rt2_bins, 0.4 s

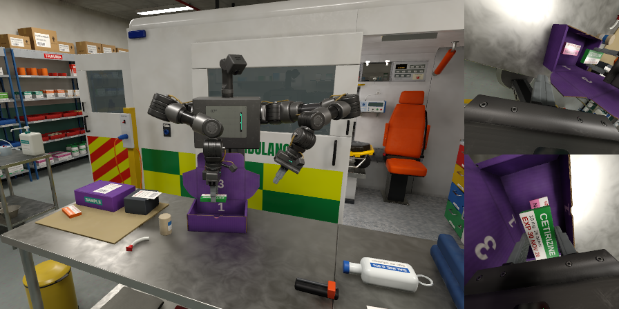R 506 -17 124, 0 0 -100, 100 -1 0, 49. L 462 239 185, 0 -49 -87, -1 -87 49, 0. Base. Camera 1542 139 586, -96 -8 -26, -8 100 -1

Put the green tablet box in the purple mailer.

0 129 127 83 128 128 128 146 128 128 128 128 128 128 255 128 128 128
